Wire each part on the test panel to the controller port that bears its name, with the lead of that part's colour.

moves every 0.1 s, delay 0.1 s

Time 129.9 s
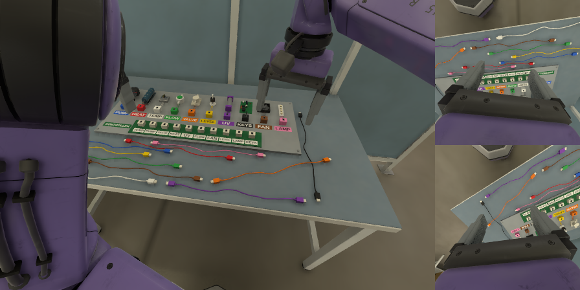C547 R538563336500600500410500543094e577526263 L437571353500600500410500543094e477506280

hold
R500498500 L500498500
R500492500e500492500 L500492500e500492500
R500483500e500483500 L500483500e500483500
R500474499e500475500 L500474500e500476499
R500469499e497473499 L500469499e499474499
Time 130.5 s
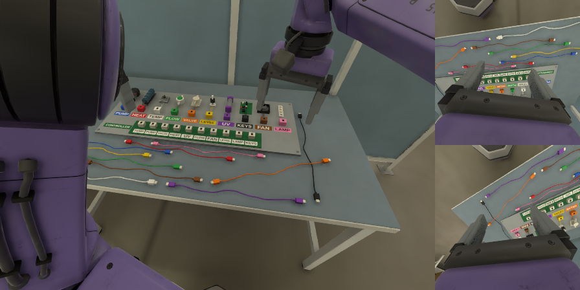C547 R538563336500600500410500543094e576526263 L437570353500600500410500543094e477506280

R500471500e498474500 L500470499e499474499
R500473500e499474500 L500473500e499474499
R500475500e500475500 L500475500e500475500
R500475500e500475500 L500476500e500475500
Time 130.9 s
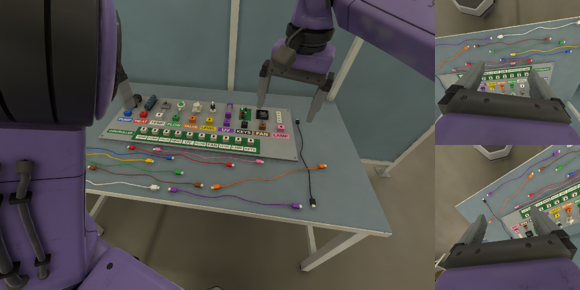C547 R538561336500600500410500543094e576525263 L437569353500600500410500543094e476506280

R500476500e501475500 L500476500e500475500
R500476500e501475500 L500477500e501475501
R500481500e504476501 L500481500e502476501
R500488500e503484500 L500488500e502483501
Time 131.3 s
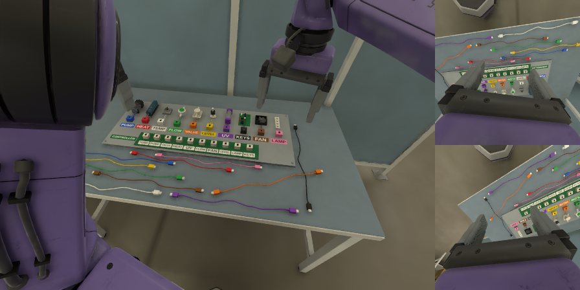C547 R538562336500600500410500543094e576525263 L437569353500600500410500543094e476506280

hold
hold
hold
hold
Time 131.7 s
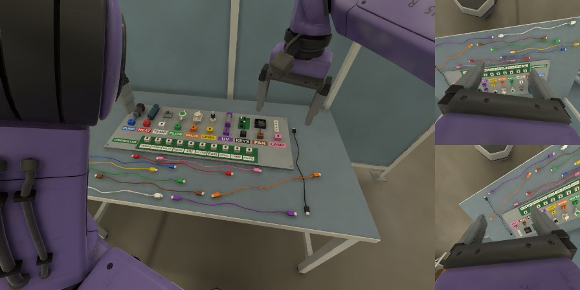C547 R538563336500600500410500543094e577526263 L437571353500600500410500543094e477506280

hold
hold
Le490495496
Le482492492
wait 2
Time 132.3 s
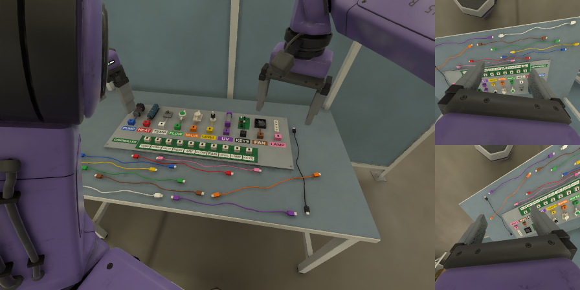C547 R538563336500600500410500543094e576526263 L437571353500600500410500543094e474505279

Le496498498
hold
R501500500
hold
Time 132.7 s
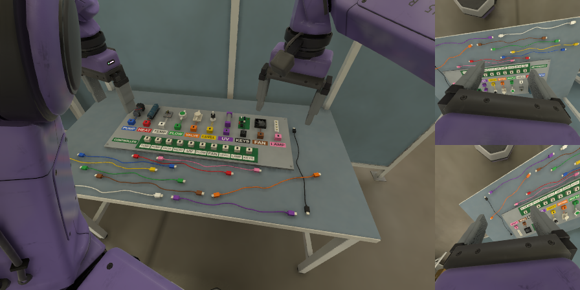C547 R538563336500600500410500543094e576526263 L437571353500600500410500543094e471504278

hold
B500500501
B500500506
B500500513
B500500520
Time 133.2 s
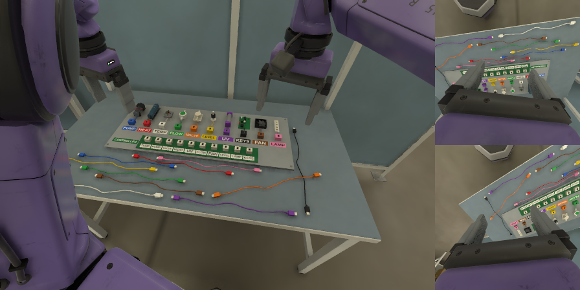C547 R538563336500600500410500543094e576526263 L437571353500600500410500543094e471504278

B500500527
L499500499 B500500534
R499500500 L499500499 B500500540
B500500546
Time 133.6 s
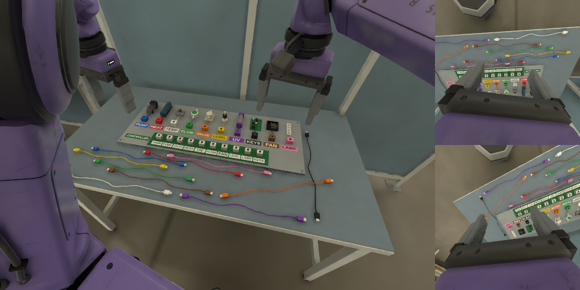C547 R538563336500600500410500543094e576526263 L437571353500600500410500543094e471504278

R499500500 B500500552
B500500558
L499500500 B500500563
R499499500 B500500567
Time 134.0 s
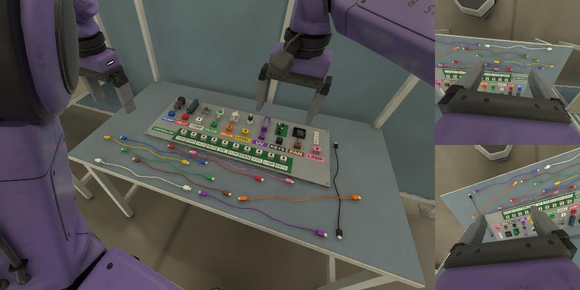C547 R538563336500600500410500543094e576526263 L437571353500600500410500543094e471504277

L499500499 B500500571
B500500575
L499499499 B500500578
B500500581
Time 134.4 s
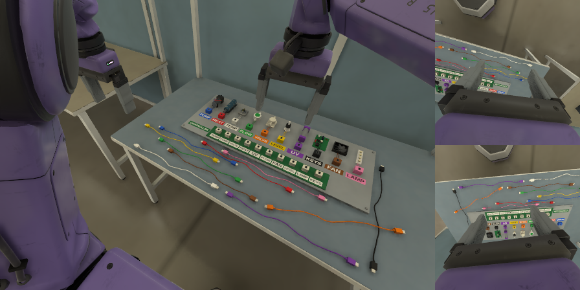C547 R538563336500600500410500543094e576526263 L437571353500600500410500543094e471504277

B500500583
B500500585
B500500585
R499500499 B500500586
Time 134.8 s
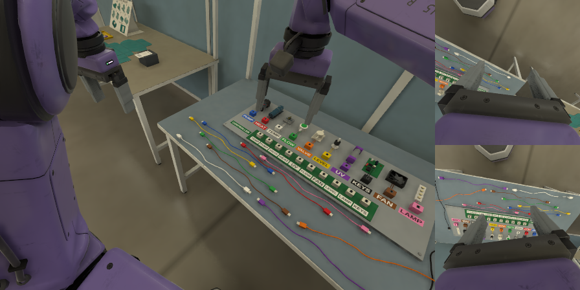C547 R538563336500600500410500543094e576526263 L437570353500600500410500543094e471504277

B500500586
B500500585
B500500583
B500500581
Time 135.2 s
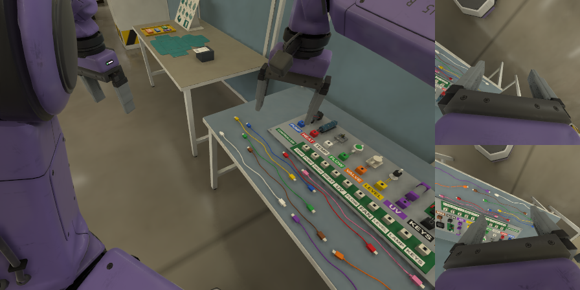C547 R537563336500600500410500543094e576526263 L437570353500600500410500543094e471504277

B500500579
B500500575
B500500571
B500500567
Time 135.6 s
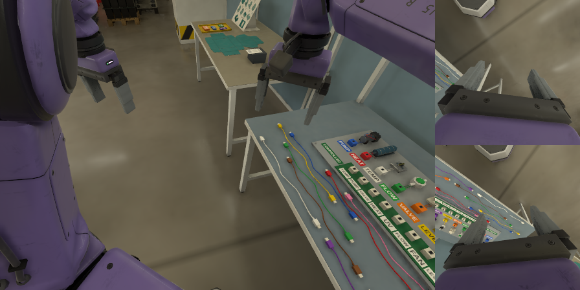C547 R537563336500600500410500543094e576526263 L437571353500600500410500543094e471504277

B500500563
R501500500 B500500558
L501500500 B500500552
B500500546
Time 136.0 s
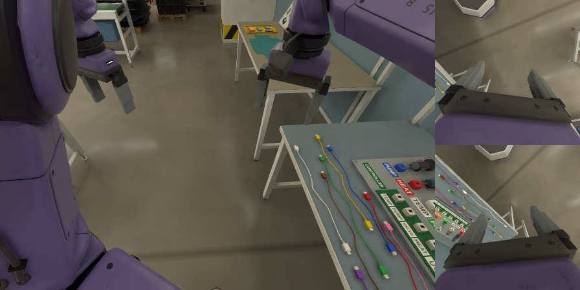C547 R538563336500600500410500543094e576526263 L437571353500600500410500543094e471504277

R502500499 B500500540
B500500533
B500500526
B500500520
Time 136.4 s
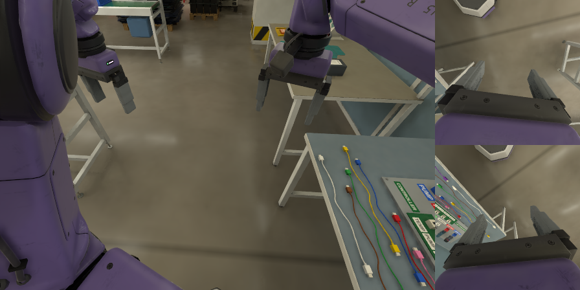C547 R538563336500600500410500543094e577526263 L437571353500600500410500543094e471504277

L502500500 B500500513
R501499500 B500500506
B501500498
L501499500 B505500490
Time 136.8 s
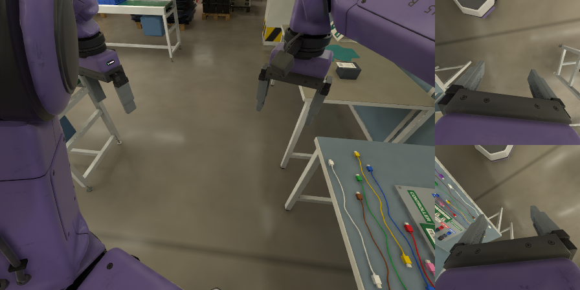C547 R538563336500600500410500543094e577526263 L437571353500600500410500543094e472504277

B509500481
R502501501 B513500472
L503501502 B516500464
B520499457
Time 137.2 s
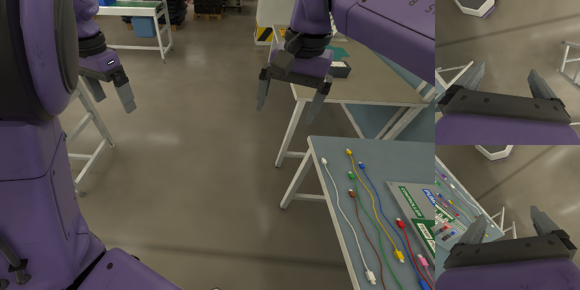C547 R538563336500600500410500543094e577526264 L437570354500600500410500543094e472504278

R502500499 B523499450
L502499500 B527499444
B530498439
B532498432
